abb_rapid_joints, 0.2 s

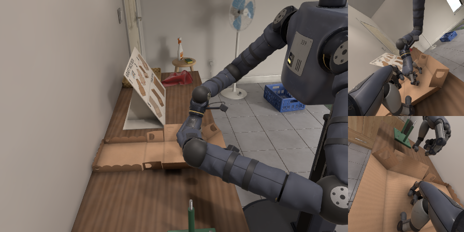R joints 34 28 -61 102 44 -59 -3, 456 -7 -3, 0 0 -100, 48 88 0, 29, tips 16 17 107, 16 78 107, 6 43 74, -10 41 66, -22 39 60. L joints 26 45 -37 99 106 -60 -71, 467 121 94, 9 -43 -90, -2 90 -43, 29, tips 16 -17 107, 16 -78 108, 6 -44 75, -10 -40 66, -21 -39 60. Torso joints 740. Base. Camera 497 826 636, 3 -87 -50, -100 -1 -5
T_ROB_R: MoveAbsJ [34.2,27.5,-60.6,101.9,44.4,-58.7,-2.7], vmax, fine, tool0;
T_ROB_R: g_MoveTo 28.9;
T_ROB_R: Set_thumb [16.4,16.5,106.7];
T_ROB_R: Set_index [16.0,77.5,107.4];
T_ROB_R: Set_middle [6.5,43.3,73.8];
T_ROB_R: Set_ring [-10.2,40.5,66.0];
T_ROB_R: Set_little [-21.5,38.9,59.5];
T_ROB_L: MoveAbsJ [26.5,45.2,-36.5,99.0,106.2,-60.1,-71.1], vmax, fine, tool0;
T_ROB_L: g_MoveTo 28.5;
T_ROB_L: Set_thumb [15.8,-17.0,106.8];
T_ROB_L: Set_index [16.0,-77.6,107.7];
T_ROB_L: Set_middle [6.0,-43.5,74.7];
T_ROB_L: Set_ring [-9.9,-39.9,65.6];
T_ROB_L: Set_little [-21.4,-39.3,60.0];
Set_torso [740.4];
Set_base [0.0,0.0,0.0];

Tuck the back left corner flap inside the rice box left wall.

T_ROB_R: MoveAbsJ [34.3,27.2,-60.9,101.0,44.3,-58.9,-2.9], vmax, fine, tool0;
T_ROB_R: g_MoveTo 32.0;
T_ROB_R: Set_thumb [16.0,16.1,106.5];
T_ROB_R: Set_index [14.0,83.4,110.4];
T_ROB_R: Set_middle [6.5,43.2,73.4];
T_ROB_R: Set_ring [-10.2,40.5,66.2];
T_ROB_R: Set_little [-21.3,38.9,59.5];
T_ROB_L: MoveAbsJ [33.3,38.9,-37.2,88.0,103.6,-62.7,-78.0], vmax, fine, tool0;
T_ROB_L: g_MoveTo 28.7;
T_ROB_L: Set_thumb [15.8,-16.2,106.5];
T_ROB_L: Set_index [16.0,-77.3,107.3];
T_ROB_L: Set_middle [6.0,-43.1,74.4];
T_ROB_L: Set_ring [-10.0,-39.8,66.3];
T_ROB_L: Set_little [-20.8,-39.4,59.7];
